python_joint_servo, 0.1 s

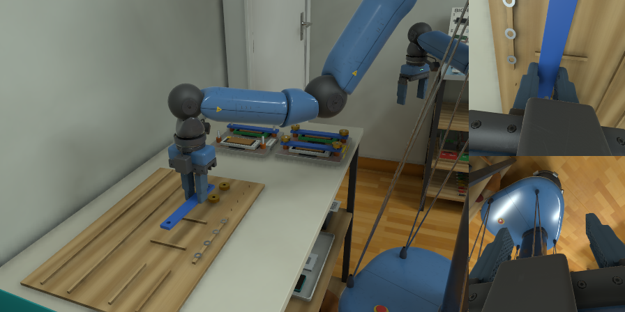R joints 16 -29 137 0 -108 -1, 243 -261 81, 0 0 -100, -26 -97 0, 94. L joints 62 28 76 0 -103 46, 324 676 86, 1 1 -100, 95 31 1, 23. Torso joints 713. Base. Camera -324 1152 567, 66 -61 -44, -70 -71 -6
right.servo_j([0.275, -0.507, 2.389, 0.000, -1.884, -0.015])
right.gripper.move(0.094)
left.servo_j([1.083, 0.482, 1.320, -0.001, -1.790, 0.802])
left.gripper.move(0.023)
torso.move(0.713)
base.move(0.000, 0.000, 0.000)

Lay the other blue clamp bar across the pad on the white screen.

right.servo_j([0.276, -0.506, 2.389, 0.001, -1.885, -0.015])
left.servo_j([0.990, 0.407, 1.457, -0.005, -1.860, 0.700])
left.gripper.move(0.014)
